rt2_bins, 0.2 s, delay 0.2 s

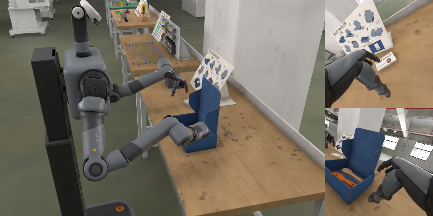R 508 -223 146, 27 49 -83, 88 23 42, 52, tips 17 -1 124, 28 93 125, 6 44 75, -13 40 67. L 609 314 120, -1 -2 -100, -94 -33 2, 61, tips 17 6 124, 28 -99 125, 6 -44 75, -13 -40 67. Base. Camera 19 -1294 907, 25 85 -46, 96 -29 -1

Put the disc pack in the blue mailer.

0 128 128 128 128 128 128 115 128 128 128 128 128 128 128 128 128 128 128 128 156 135 113 129 126 131 94 128 128 128 128 128 128 128 128 128 128 128 128 128 128 128
